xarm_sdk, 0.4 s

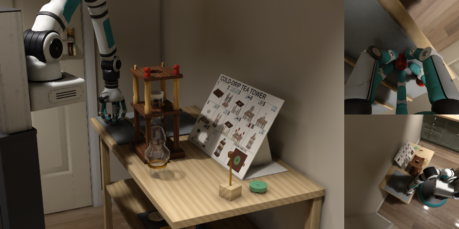R 448 206 35, -1 0 -100, 37 93 0, 33, tips 0 -24 146, 22 -7 147, 14 20 147, -15 21 147, -24 -8 147. Base. Camera -581 -1522 715, 59 75 -31, 79 -62 0
arm.set_servo_cartesian([448.0, 206.2, 34.7, 180.0, -0.4, 158.1])
arm.set_gripper_position(179)
arm.move_thumb(0.0, -23.7, 146.4)
arm.move_index(22.4, -7.4, 147.1)
arm.move_middle(14.5, 20.2, 146.7)
arm.move_ring(-14.9, 20.6, 146.7)
arm.move_little(-23.8, -7.8, 146.7)
base.move(0.0, 0.0, 0.0)

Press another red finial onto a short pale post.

arm.set_servo_cartesian([447.7, 206.2, 31.6, 179.9, -0.3, 158.1])
arm.set_gripper_position(20)
arm.move_thumb(0.0, -12.3, 145.1)
arm.move_index(10.2, -3.4, 144.5)
arm.move_middle(7.0, 9.1, 144.6)
arm.move_ring(-6.9, 9.6, 144.6)
arm.move_little(-11.7, -3.7, 144.4)
